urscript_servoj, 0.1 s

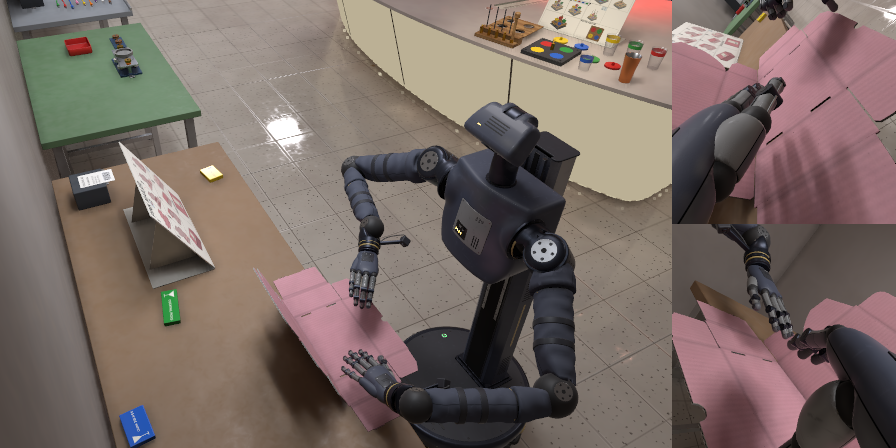R joints 39 59 -67 137 14 -28 46, 413 -43 863, 35 46 -82, 50 64 58, 96, tips 15 -23 117, 21 112 121, 4 112 123, -13 113 118, -28 111 98. L joints 53 51 -54 85 116 -69 -73, 538 196 825, 6 -29 -96, -1 96 -29, 30, tips 56 -104 74, 27 -144 97, 4 -154 102, -18 -145 97, -39 -121 88. Torso joints 598. Base. Camera 1040 853 2045, -38 -67 -64, -88 48 3
servoj([0.6726, 1.0307, -1.1621, 2.3944, 0.2462, -0.4885, 0.8003]) # right
rq_move(0) # right
set_thumb([0.015, -0.023, 0.117]) # right
set_index([0.021, 0.112, 0.121]) # right
set_middle([0.004, 0.112, 0.123]) # right
set_ring([-0.013, 0.113, 0.118]) # right
set_little([-0.028, 0.111, 0.098]) # right
servoj([0.9180, 0.8858, -0.9385, 1.4752, 2.0222, -1.1957, -1.2688]) # left
rq_move(176) # left
set_thumb([0.056, -0.104, 0.074]) # left
set_index([0.027, -0.144, 0.097]) # left
set_middle([0.004, -0.154, 0.102]) # left
set_ring([-0.018, -0.145, 0.097]) # left
set_little([-0.039, -0.121, 0.088]) # left
set_torso([0.598])
set_base([0.000, 0.000, 0.0000])

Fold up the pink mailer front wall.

servoj([0.5340, 1.0072, -1.1162, 2.4480, 0.1002, -0.4740, 0.8253]) # right
set_thumb([0.015, -0.019, 0.119]) # right
set_index([0.021, 0.098, 0.125]) # right
set_middle([0.004, 0.100, 0.125]) # right
set_ring([-0.013, 0.101, 0.122]) # right
set_little([-0.028, 0.101, 0.104]) # right
servoj([0.9014, 0.8310, -0.9627, 1.5243, 1.9479, -1.1193, -1.2178]) # left
rq_move(177) # left
set_ring([-0.017, -0.145, 0.098]) # left
set_little([-0.040, -0.123, 0.085]) # left
set_base([0.000, 0.000, 0.0001])
